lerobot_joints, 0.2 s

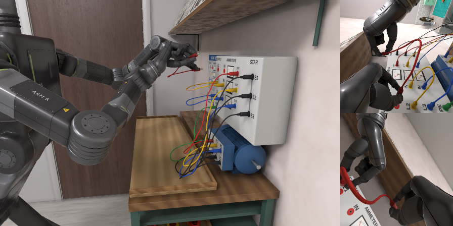R joints 58 17 -66 103 -56 -61 58, 581 3 409, 99 -14 -1, 7 39 92, 2, tips 15 33 124, 16 56 126, 6 45 62, -10 43 56, -22 42 51. L joints 64 33 -36 90 79 -56 -63, 618 110 357, 75 -22 -62, 2 95 -31, 1, tips 13 -35 125, 16 -58 127, 7 -44 67, -10 -42 59, -22 -40 54. Torso joints 368. Base. Camera 415 -754 418, 11 96 -28, 99 -11 -1
{"right_j1.pos": 58.4, "right_j2.pos": 17.0, "right_j3.pos": -66.3, "right_j4.pos": 103.2, "right_j5.pos": -56.3, "right_j6.pos": -61.2, "right_j7.pos": 58.3, "right_grip.pos": 2, "right_thumb_x.pos": 14.8, "right_thumb_y.pos": 33.4, "right_thumb_z.pos": 124.3, "right_index_x.pos": 16.0, "right_index_y.pos": 56.1, "right_index_z.pos": 125.8, "right_middle_x.pos": 6.4, "right_middle_y.pos": 45.1, "right_middle_z.pos": 62.5, "right_ring_x.pos": -10.0, "right_ring_y.pos": 43.3, "right_ring_z.pos": 55.8, "right_little_x.pos": -21.8, "right_little_y.pos": 41.5, "right_little_z.pos": 50.8, "left_j1.pos": 63.7, "left_j2.pos": 32.8, "left_j3.pos": -35.6, "left_j4.pos": 89.9, "left_j5.pos": 78.9, "left_j6.pos": -55.6, "left_j7.pos": -63.2, "left_grip.pos": 1, "left_thumb_x.pos": 13.0, "left_thumb_y.pos": -34.7, "left_thumb_z.pos": 124.8, "left_index_x.pos": 15.7, "left_index_y.pos": -57.6, "left_index_z.pos": 126.5, "left_middle_x.pos": 6.6, "left_middle_y.pos": -44.2, "left_middle_z.pos": 66.6, "left_ring_x.pos": -9.8, "left_ring_y.pos": -41.8, "left_ring_z.pos": 59.4, "left_little_x.pos": -21.8, "left_little_y.pos": -40.3, "left_little_z.pos": 53.6, "t1.pos": 368.4, "forward.pos": 0.0, "left.pos": 0.0, "turn_left.pos": 0.0}

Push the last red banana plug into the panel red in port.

{"right_j1.pos": 61.3, "right_j2.pos": 15.7, "right_j3.pos": -67.6, "right_j4.pos": 93.6, "right_j5.pos": -64.9, "right_j6.pos": -58.3, "right_j7.pos": 60.6, "right_grip.pos": 0, "right_thumb_x.pos": 15.6, "right_thumb_y.pos": 44.8, "right_thumb_z.pos": 121.1, "right_index_x.pos": 18.3, "right_index_y.pos": 45.3, "right_index_z.pos": 121.7, "right_middle_x.pos": 6.4, "right_middle_y.pos": 45.2, "right_middle_z.pos": 63.2, "right_ring_x.pos": -10.1, "right_ring_y.pos": 43.6, "right_ring_z.pos": 55.6, "right_little_x.pos": -21.4, "right_little_y.pos": 41.5, "right_little_z.pos": 50.8, "left_j1.pos": 66.0, "left_j2.pos": 29.4, "left_j3.pos": -34.5, "left_j4.pos": 80.8, "left_j5.pos": 84.2, "left_j6.pos": -57.3, "left_j7.pos": -65.8, "left_grip.pos": 0, "left_thumb_x.pos": 14.8, "left_thumb_y.pos": -42.7, "left_thumb_z.pos": 122.8, "left_index_x.pos": 16.8, "left_index_y.pos": -50.1, "left_index_z.pos": 124.4, "left_middle_x.pos": 6.6, "left_middle_y.pos": -44.2, "left_middle_z.pos": 66.7, "left_ring_x.pos": -9.8, "left_ring_y.pos": -41.9, "left_ring_z.pos": 59.5, "left_little_x.pos": -21.6, "left_little_y.pos": -40.3, "left_little_z.pos": 53.7, "t1.pos": 368.4, "forward.pos": 0.0, "left.pos": 0.0, "turn_left.pos": 0.0}
